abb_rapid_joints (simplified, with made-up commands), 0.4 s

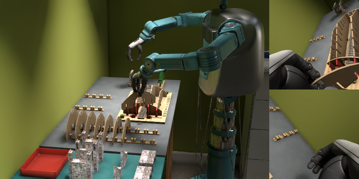R joints 73 73 -77 111 55 -57 46, 501 -358 194, 0 0 -100, 100 1 0, 26, tips 15 27 124, 24 67 126, 7 67 126. L joints 76 61 -85 103 90 -41 -17, 492 226 165, 4 -5 -100, -59 80 -7, 0, tips 15 -39 124, 24 -53 126, 6 -54 125. Torso joints 369. Base. Camera 563 2150 817, -2 -95 -31, -100 3 0
T_ROB_R: MoveAbsJ [72.6,72.7,-76.9,110.6,55.4,-56.7,45.9], v10, fine, tool0;
T_ROB_R: g_MoveTo 25.5;
T_ROB_R: Set_thumb [15.1,26.6,124.3];
T_ROB_R: Set_index [23.5,67.0,125.7];
T_ROB_R: Set_middle [6.5,67.2,125.5];
T_ROB_L: MoveAbsJ [76.0,61.2,-85.4,102.7,89.8,-40.6,-17.4], v10, fine, tool0;
T_ROB_L: g_MoveTo 0.0;
T_ROB_L: Set_thumb [15.3,-39.1,124.3];
T_ROB_L: Set_index [24.3,-53.3,125.5];
T_ROB_L: Set_middle [6.1,-54.2,125.1];
Set_torso [369.0];
Set_base [0.0,0.0,0.0];

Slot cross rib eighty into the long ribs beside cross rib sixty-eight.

T_ROB_R: MoveAbsJ [72.8,72.7,-76.8,110.7,55.6,-56.8,45.8], v10, fine, tool0;
T_ROB_R: g_MoveTo 25.8;
T_ROB_R: Set_thumb [15.2,26.3,124.3];
T_ROB_R: Set_index [23.5,67.1,125.7];
T_ROB_R: Set_middle [6.5,67.1,125.5];
T_ROB_L: MoveAbsJ [77.2,52.6,-85.4,98.7,99.7,-46.1,-34.4], v150, fine, tool0;
T_ROB_L: Set_thumb [16.4,-49.7,120.8];
T_ROB_L: Set_index [23.0,-48.3,123.8];
T_ROB_L: Set_middle [5.8,-49.6,123.1];
Set_torso [367.7];
